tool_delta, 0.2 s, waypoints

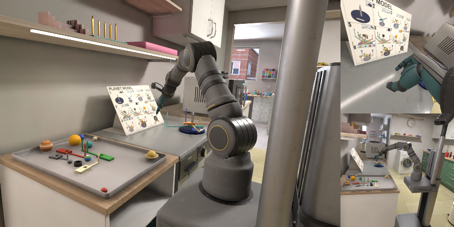R -57 191 1067, -33 94 0, 1 0 100, 25, tips 12 14 104, 13 65 105, 5 37 62. Base. Camera 348, 1 18 98, 100 -5 0

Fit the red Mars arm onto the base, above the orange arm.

R500501501500500500501t500500500i500500500m500500499 B504527500
